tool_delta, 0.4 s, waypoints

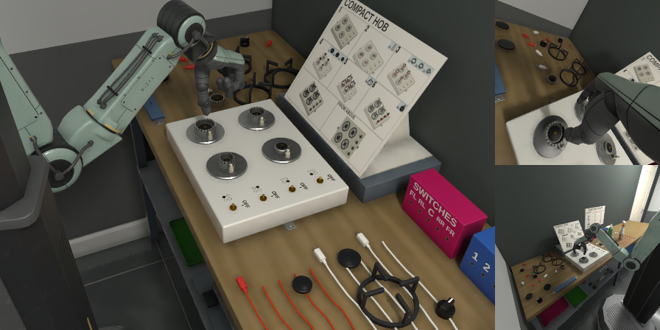R -63 618 971, 1 100 -1, 56 1 83, 42, tips 19 14 149, 19 98 150, 8 53 90, -13 48 80. Base. Camera 1559, 0 64 77, 100 -1 0

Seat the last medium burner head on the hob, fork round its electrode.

R530538513500500447501t500500500i500500500m500500500r500500500 B500500500
